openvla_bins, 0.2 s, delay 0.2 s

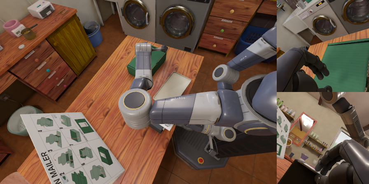R 166 147 648, -79 2 62, -53 -54 -66, 2, tips 15 37 125, 23 55 125, 7 54 127, -10 40 66, -21 39 59. L 44 -218 806, 9 33 94, 9 94 -34, 18, tips 15 -30 124, 23 -63 125, 7 -64 125, -10 -40 66, -22 -39 60. Base. Camera 1550, -10 -49 -87

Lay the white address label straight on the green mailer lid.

128 125 122 127 127 129 0 129 139 124 127 126 126 128 123 125 128 128 126 128 128 126 128 128 128 128 128 128 49 128 128 128 128 128 128 128 128 128 128 128 128 128 128 128 128 128 128
